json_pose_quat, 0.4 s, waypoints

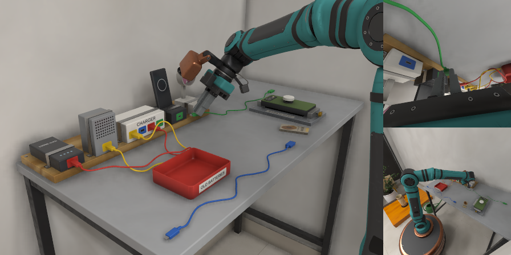R 654 -296 59, 39 45 -80, -83 55 -10, 12. Camera 131 576 431, 49 -78 -39, -85 -53 0
{"arm": {"position": [0.654, -0.296, 0.059], "rotation": [0.294, -0.460, 0.831, 0.105], "gripper": 0.012}}

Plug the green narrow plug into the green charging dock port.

{"arm": {"position": [0.651, -0.279, 0.079], "rotation": [0.309, -0.215, 0.926, 0.037], "gripper": 0.000}}
